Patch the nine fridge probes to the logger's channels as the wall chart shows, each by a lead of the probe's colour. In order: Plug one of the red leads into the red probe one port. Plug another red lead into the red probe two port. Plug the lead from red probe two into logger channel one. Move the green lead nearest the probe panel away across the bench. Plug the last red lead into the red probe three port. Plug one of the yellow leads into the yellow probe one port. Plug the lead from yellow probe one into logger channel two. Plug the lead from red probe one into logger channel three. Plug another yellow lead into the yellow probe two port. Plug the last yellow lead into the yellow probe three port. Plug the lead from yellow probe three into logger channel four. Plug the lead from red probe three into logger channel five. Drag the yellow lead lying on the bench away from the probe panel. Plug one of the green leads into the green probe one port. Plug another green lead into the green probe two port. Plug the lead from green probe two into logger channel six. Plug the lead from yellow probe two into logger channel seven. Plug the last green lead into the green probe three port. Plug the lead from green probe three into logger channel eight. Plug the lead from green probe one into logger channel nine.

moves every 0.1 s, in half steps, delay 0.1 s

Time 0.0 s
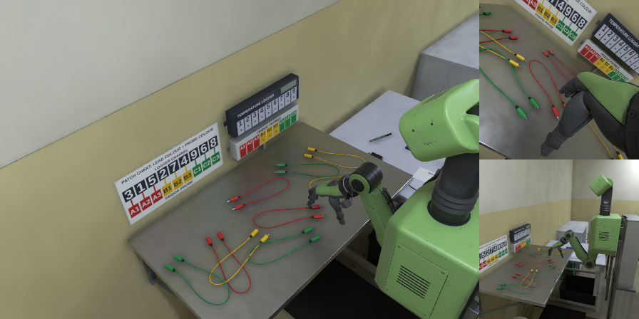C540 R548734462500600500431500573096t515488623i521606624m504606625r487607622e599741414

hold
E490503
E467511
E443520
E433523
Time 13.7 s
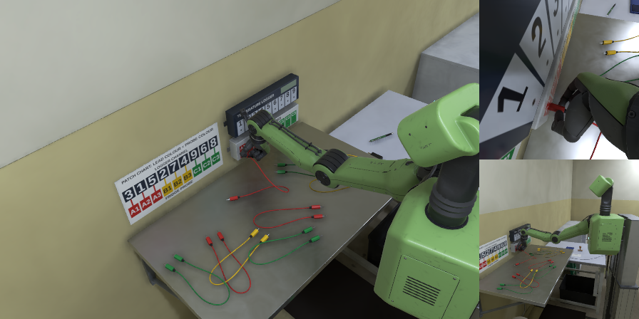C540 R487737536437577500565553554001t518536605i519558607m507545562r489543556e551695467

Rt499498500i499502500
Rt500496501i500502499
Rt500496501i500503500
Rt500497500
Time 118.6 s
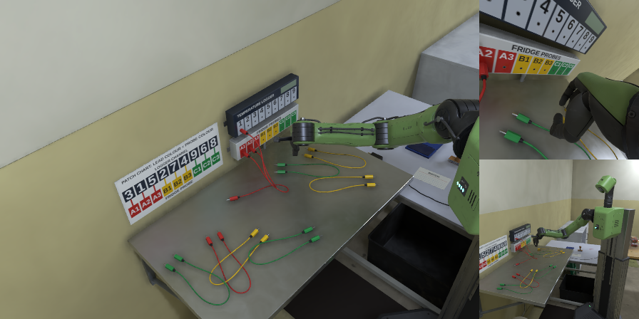C540 R533734540497599517511484598009t517530606i518564608m507544574r490540566e605706517

hold
hold
R510516512498500501500
R509534516
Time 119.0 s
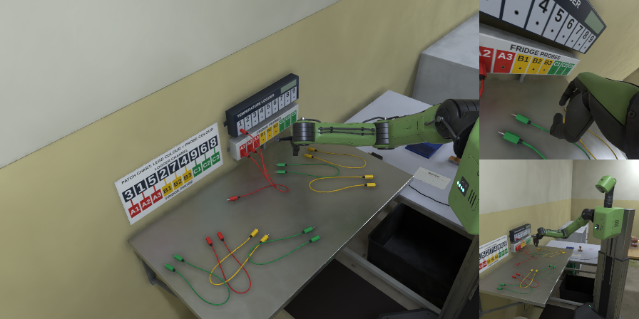C540 R533734541497599517511484598009t517530606i518564608m507544574r490540566e606707517

R506546513494502500500
R502544508492502500500
R504526505
hold
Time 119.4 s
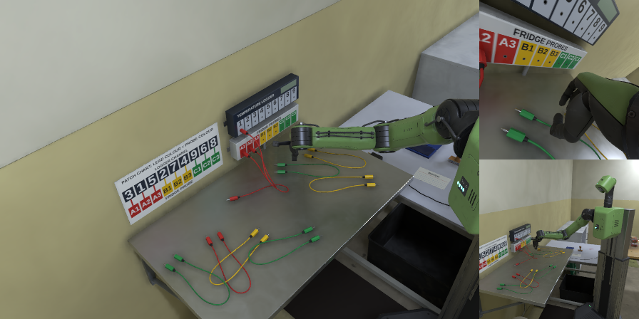C540 R532744542497599513512488598009t517530606i518564608m507544574r490540566e605709514

hold
hold
R510498505
R510502505
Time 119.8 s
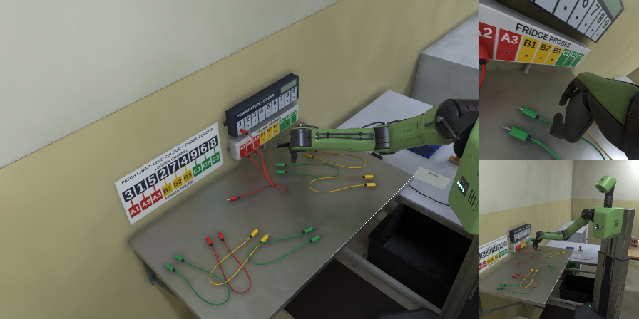C540 R532744542497599512512488599009t517530606i518564608m507544574r490540566e606709514

R508520506496498501500
R504540507494498502500
R498548507493498504500
R494544506493498504500
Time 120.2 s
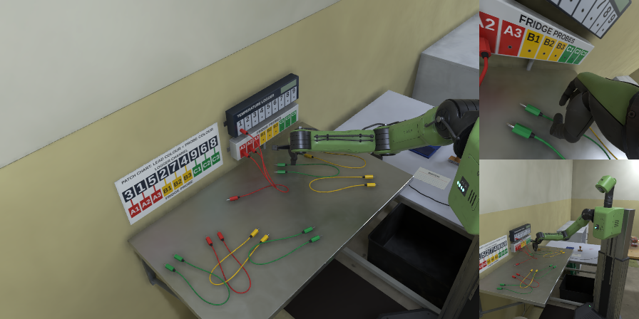C540 R531750542496599510512491599009t517530606i518564608m507544574r490540566e606711512

R487530506493496504500
R483514507494498502500
R481504506494498502500
R483502505495498504500
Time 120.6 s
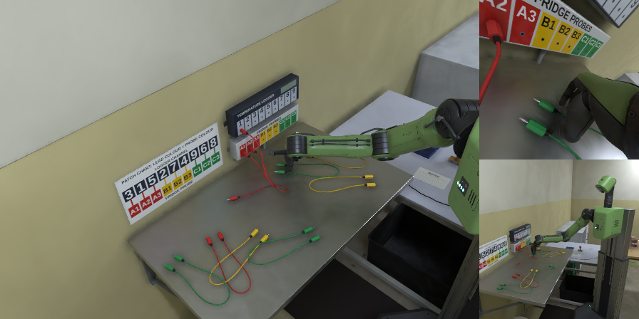C540 R526756542495600505510496599009t517530606i518564608m507544574r490540566e601712509

R494500506
Rt501499501
hold
Rt500503501i500496500
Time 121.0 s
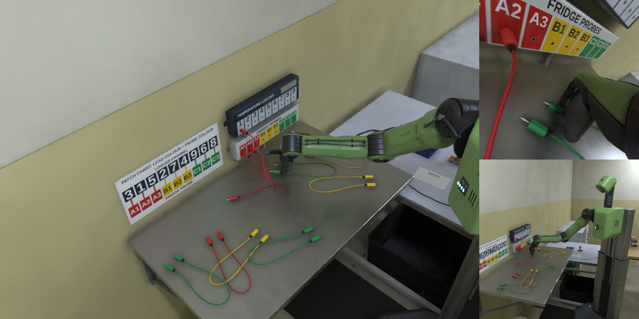C540 R522756542493600503509497600008t517531606i518564608m507544574r490540566e600712509

Rt500504501i500495500
Ri500495500
Rt500503500i500495500
R513500507t500499499i500498499
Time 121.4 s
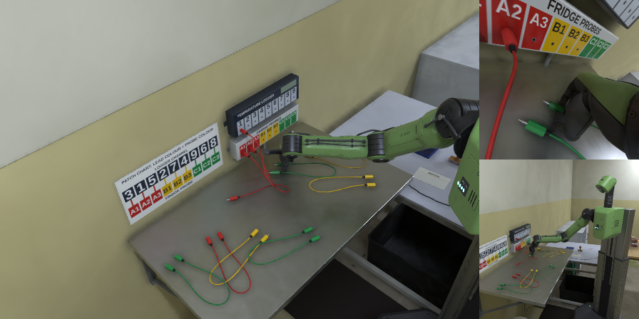C540 R522756542493600503509497600003t517533606i518560608m507544574r490540566e600712509

Rt501503498i501495497m500500498r500500498
Rt502508496i502492495m500500497r500500497
Rt502509496i502491495m500500497
Rt501510496i502490495m500500497r500500497
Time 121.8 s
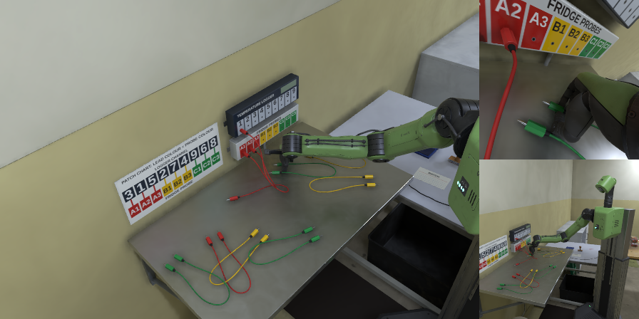C540 R522757542493600503509497600002t518534605i519558607m507544572r490540564e600712509

Rm500500497r500500497
Rm500500497
Rm500500497r500500497
hold
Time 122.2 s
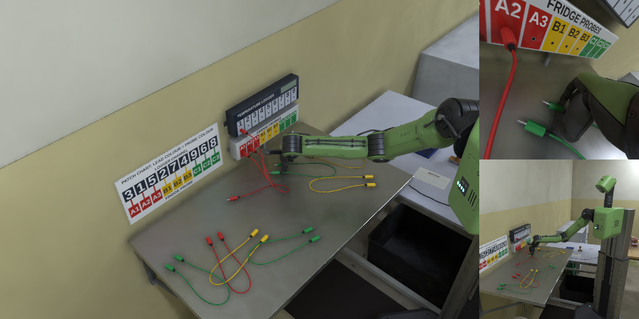C540 R523757542493600503509497600001t518535605i519558607m507544568r490540560e600712509

R510496505t501512494i501488493m500500497r500501497
R510480505t502519489i503482488
R510462505502502499500t503522487i505479486m500501497
R510444505504502499500t503522487r500501499
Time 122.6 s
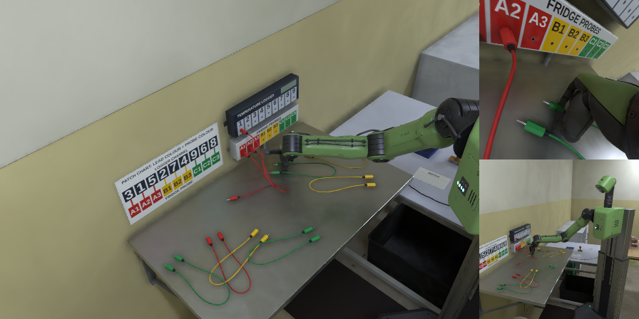C540 R522754542493600504510497599000t517535605i519557607m507544565r490541557e599711509

R511434509506502498500i505479486
R519418528513500500500r500501499
R529406547521500506500t504522486
R537396558528500510500
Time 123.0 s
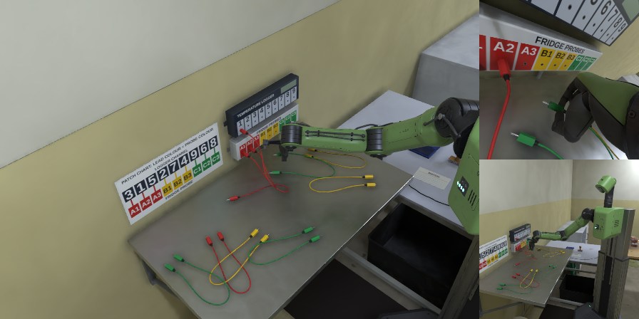C540 R523740545493599511510490599000t517536605i518557607m507545563r490542556e600706515

R539392559533498511500
R537386551535492512500
R531382541537488512500
R526378523540484513500
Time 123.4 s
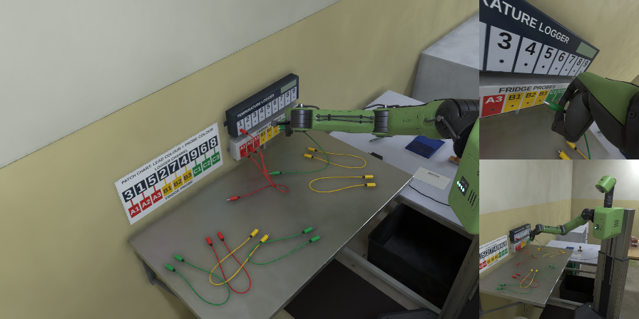C540 R528717557484593534509467594000t518536605i518557607m507545563r490543556e609693528

R521376506541478510500
R513380481538472509500
R503388457533468506500
R499398435528464502500
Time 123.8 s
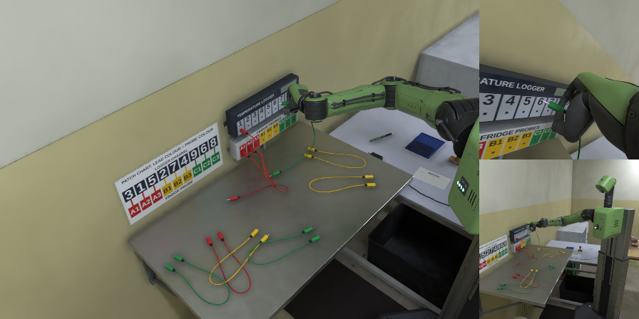C540 R528691556470578555497442581000t518536605i518557608m507545563r490543556e614671538

R498406425524464497500
R499408423520464496500
R500408427515466495500
R501410435509470495500
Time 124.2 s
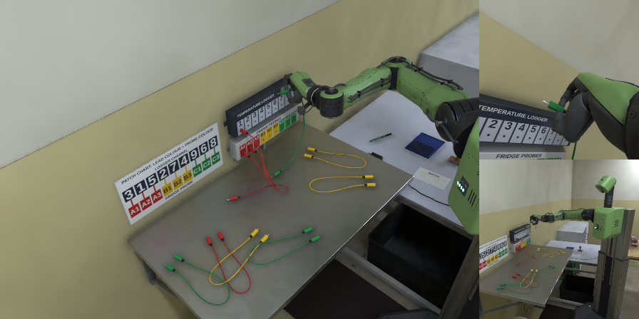C540 R525671539456569558477429567000t518536605i518557608m507545563r490543556e613664539

R499412444505474496500
R494414447504474499500
R488414447504472501500
R483412438506470505500
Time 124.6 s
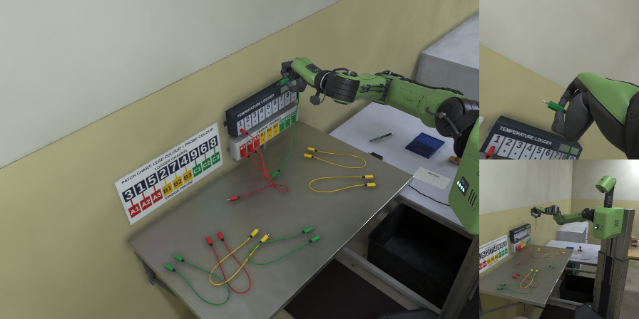C540 R522652525447568551463428558000t518536605i518557608m507545563r490543556e598679531

R481412431507466508500
R476416424508464512500
R471424421505464517500
R465436414500464519500
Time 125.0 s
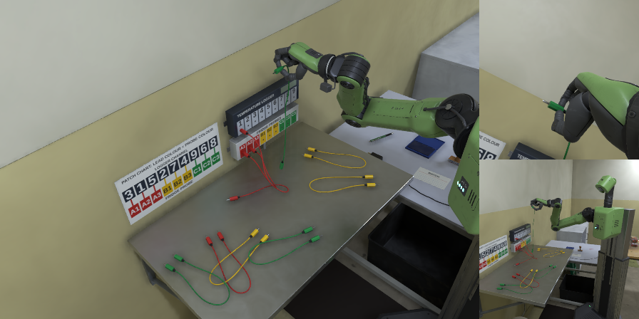C540 R515634508432562540455423544000t518536605i518557608m507545563r490543556e575684514

R460450410494464521500
R450472407486462523500
R444494406479464521500
R443518409479464519500
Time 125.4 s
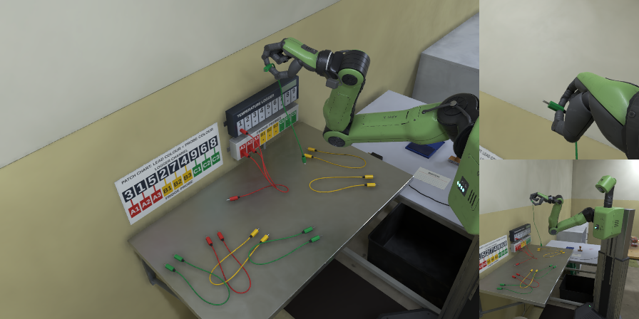C540 R504624487416552516456419538000t518536605i518557608m507545563r490543556e562689495

R442538413481464520500
R448572432491470518500
R461600455501476516500
R482618483512480513500t503521487i505478484r500501500
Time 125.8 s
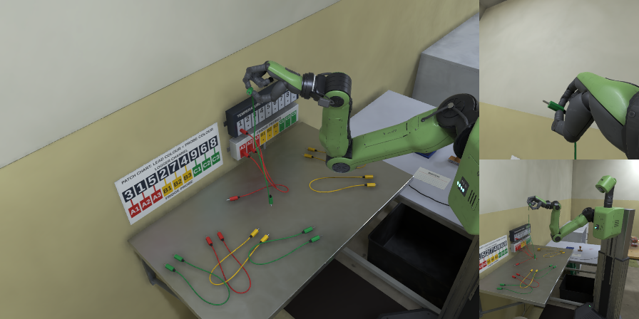C540 R492635469410542491458417536000t518536605i518557608m507545563r490543556e570706486

R502624499519484509500
R519626507517486501500
R529626506512486492500
R539622503504488486500
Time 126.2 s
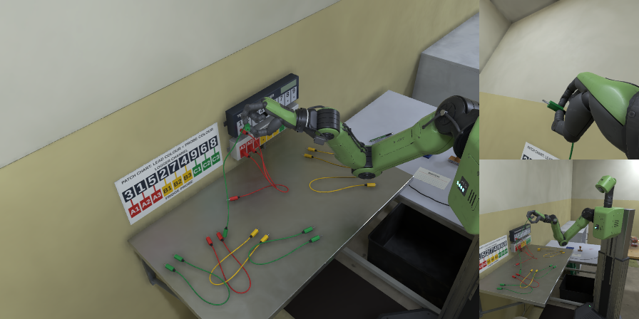C540 R492660469410541485457412522000t518536605i519557608m507545563r490543556e594716499

R547622504499488482500
R557620508495488476500
R566618509492490473500
R573614511489492470500
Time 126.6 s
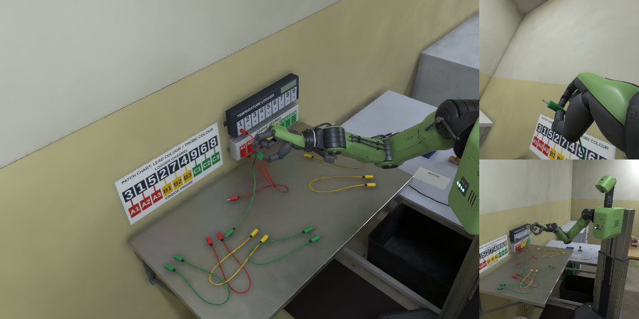C540 R500684469418553477443420518000t518536605i519557608m507545563r490544556e613715510

R578612514486494467500
R582606514482498464500
R588600515479500460500
R593596517481504458500
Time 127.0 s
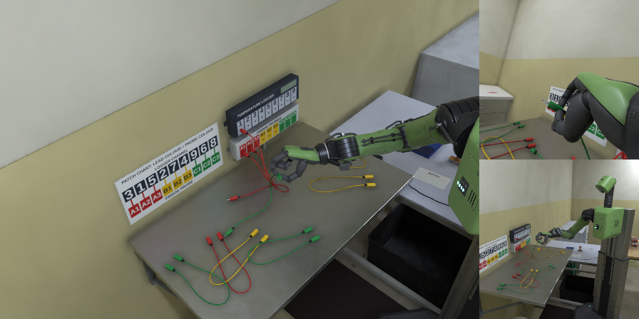C540 R515707469434568468425439524000t518536605i519557608m507545563r490544556e628707521

R598590518481506458500
R600586517481510458500
R603582516481512458500
R608578517483516457500
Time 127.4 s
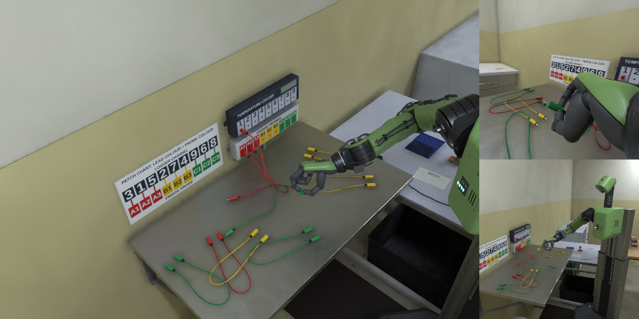C540 R533726471455580460412468536000t518536605i519557608m507545563r490544556e637694529

R610576518485518459500
R603574523491522463500
R591572522497522471500
R563560514504516484500
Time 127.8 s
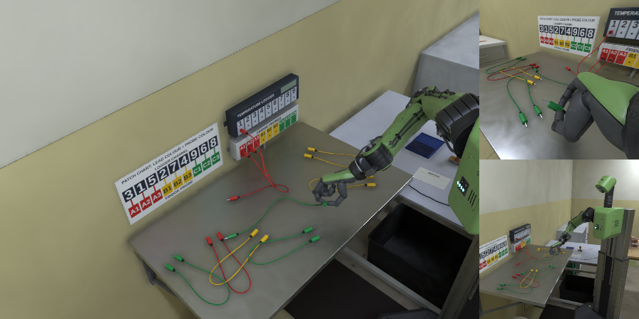C540 R553742473472586457414497551000t518536605i519557608m507545563r490544556e647691529

R535548506506510494500
R519536500506506498500
R514528498504502499500
R515528500
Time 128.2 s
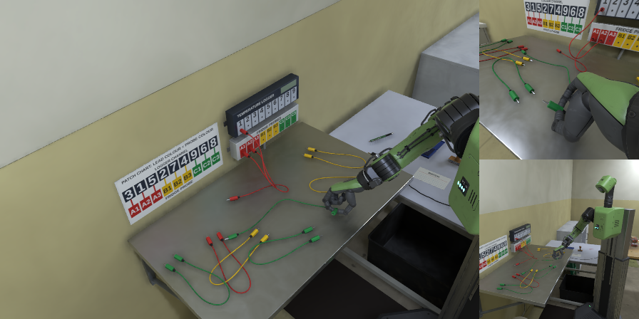C540 R558751473474589462418500557000t518536605i519557608m507545563r490544556e656704517

R515530500502500499500
R515520502
R513508500
hold
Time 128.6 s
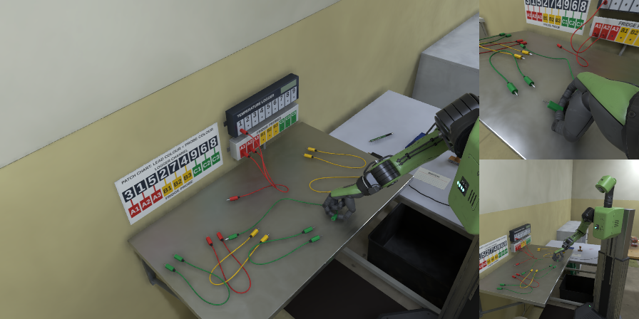C540 R558756473474589463417500556000t518536605i519557608m507545563r490544556e658707513

hold
hold
hold
R515504502
R518504503498500501500
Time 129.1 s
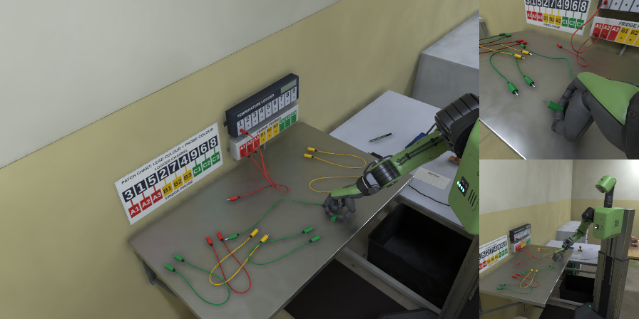C540 R558756473474589463417500556000t518536605i519557608m507545563r490544556e658707513

R520504502
R520504502
R518502503500502500500t502521488i505478483
hold
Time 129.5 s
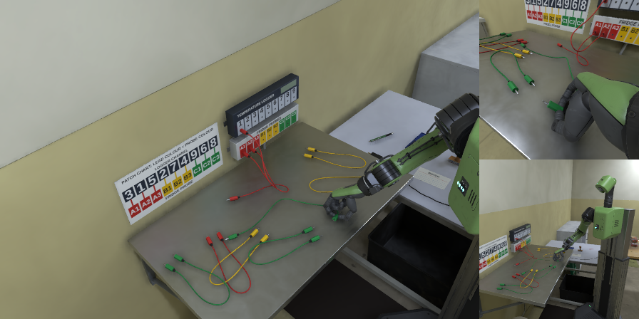C540 R559756473475589462417501556000t517536605i519557608m507545563r490544556e658706514

hold
hold
Rt502511494i503487492
Rt501500500i500499500
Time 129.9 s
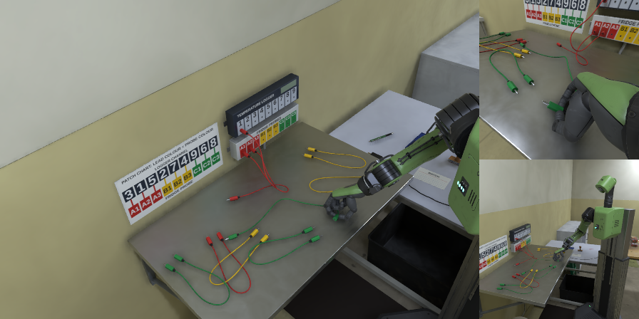C540 R559756473475589462418501557000t517536605i518557608m507545563r490544556e658706514

Rt500499500i500501500
R513504502t500498501i500503500
Rt500496500i500503499
Rt500495501i500505499m500499503r500499502
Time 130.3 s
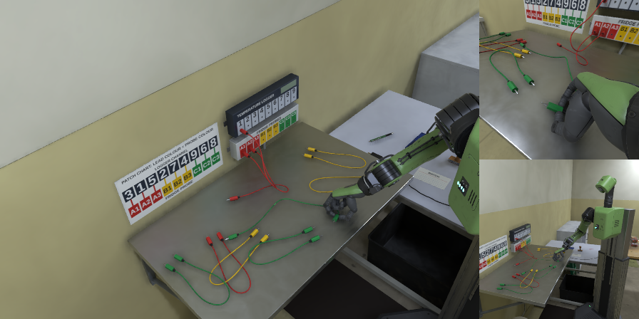C540 R559756473475589462418501557005t517533606i518561608m507545563r490544556e658706514

Rt500495500i499505500m500499506r500499505
Rt500499500i499502500m500499507r500499505
R513494502m500500506r500499505
R511480503m500500505r500499505
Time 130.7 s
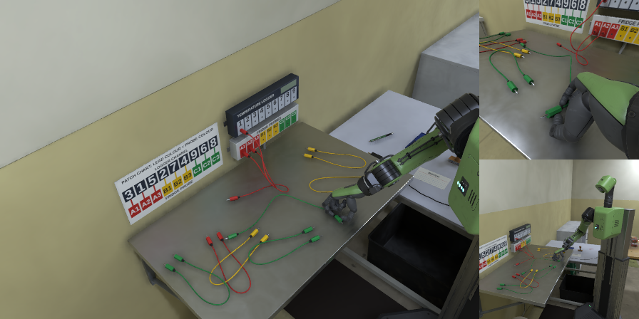C540 R559755473475589462418501557009t517529606i518564608m507543571r490542561e658706514

R510466505501500502500r500498504
R507462510501500502500r500499503
R505460511501500504500
R504462511
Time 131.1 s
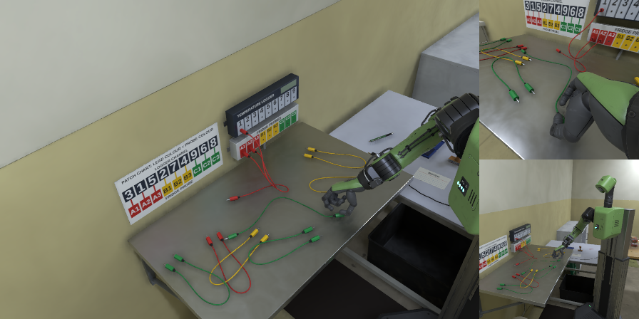C540 R558747474474589463418500557009t517530606i518564608m507543574r490540566e652699522

R505472511
hold
hold
R512502505
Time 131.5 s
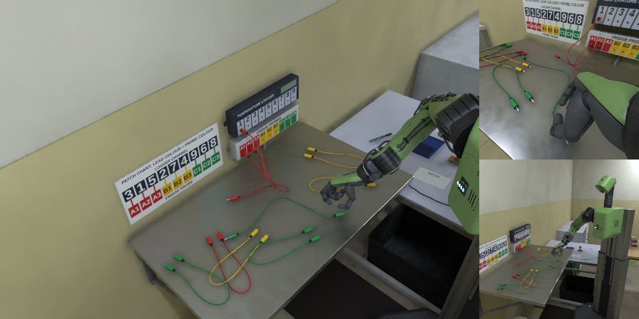C540 R557744474473589463418499557009t517530606i518564608m507543574r490541566e648694527

hold
R508502512500506500500
R503504524498516501500
R497504539497526499500
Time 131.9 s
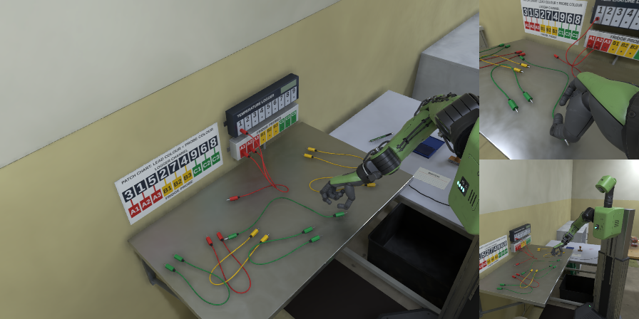C540 R556744476471589464421500561009t517530606i518564608m507543574r490541566e648695526

R494504548497536499500
R496504547497538499500
R501504537497530499500
R505504524498518501500
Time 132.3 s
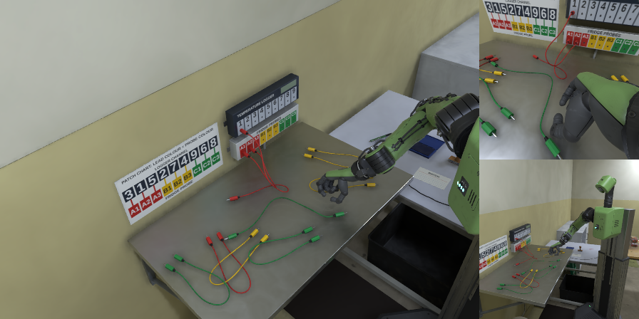C540 R552744485465588469438502578009t517530606i518564608m507543574r490541566e645695527

R507504510500508500500
hold
hold
hold
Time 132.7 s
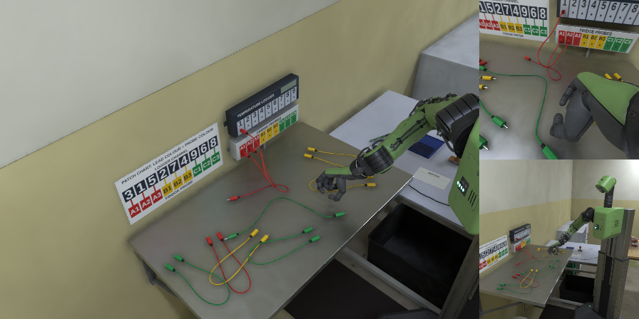C540 R552743486464588471440502580009t517530606i518564608m507543574r490541566e645696527

hold
R511508501
R508508500
hold
R511506501
hold
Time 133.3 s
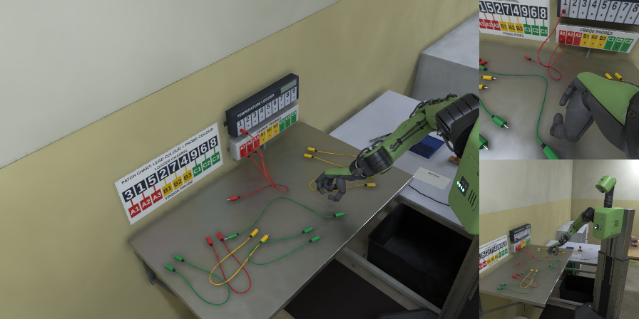C540 R552744486464588471440502580009t517530606i518564608m507543574r490541566e645697526

hold
R511500501
R511486501e505498488
R510470499e506482486
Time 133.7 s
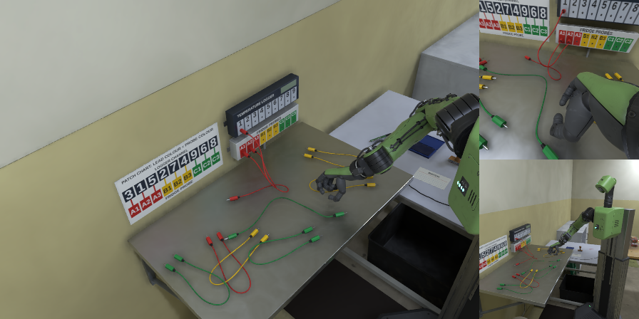C540 R552743486464588471440502580009t517530606i518564608m507543574r490541566e645695526

R508462500e506474486
R509464501e506476486
R511476501e505486488
hold
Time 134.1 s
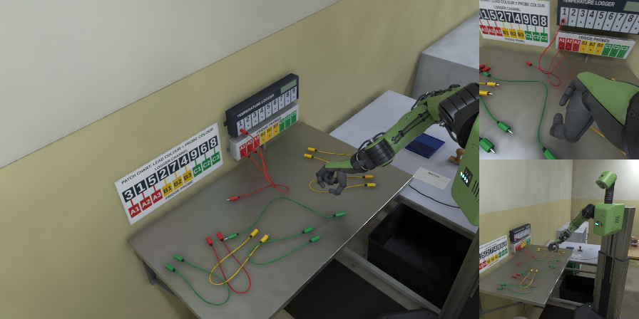C540 R552735486464588471440502580009t517530606i518564608m507543574r490541566e645687526

R511504501
hold
hold
hold
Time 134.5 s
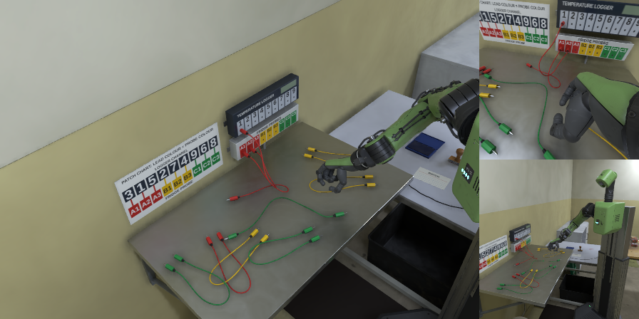C540 R552734486464588471440502580009t517530606i518564608m507543574r490541566e645687526

B500500504
B500500512
B500500523
B500500534
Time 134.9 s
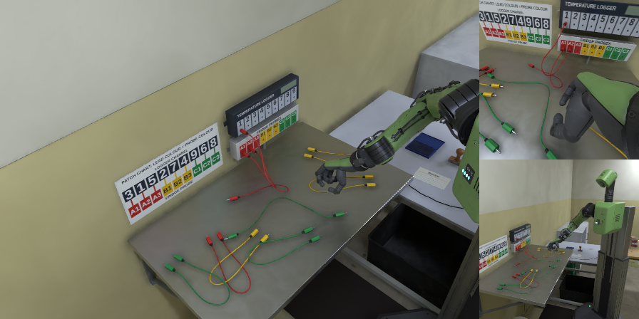C540 R550734483465588469438502578009t517530606i518564608m507543574r490541566e642687526

B500500545
B500500554
R510506498 B500500562
B500500569
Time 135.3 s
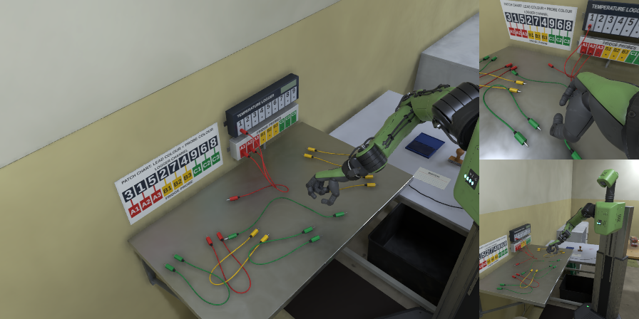C540 R541734467470588464427502568009t517530606i518564608m507543574r490541566e625687523

R508504501 B500500575
B500500579
B500500581
B500500582
